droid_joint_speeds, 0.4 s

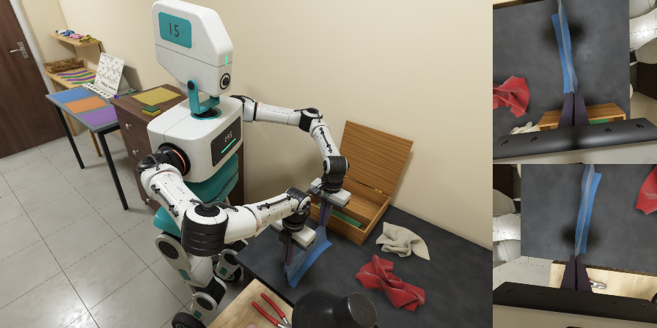R joints 103 34 -114 107 96 -71 -3, 428 -142 110, 0 0 -100, 95 -30 0, 2. L joints 84 21 -89 85 84 -88 -43, 496 71 110, 1 0 -100, -95 30 -1, 2. Torso joints 367. Base. Camera 543 -703 883, -35 74 -58, 91 42 0

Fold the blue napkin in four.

[-0.06, -0.03, -0.08, 0.30, -0.20, 0.12, 0.36, 1.00, -0.06, 0.21, -0.13, 0.45, -0.07, 0.12, 0.26, 1.00, -0.001, 0.000, 0.000, 0.000]
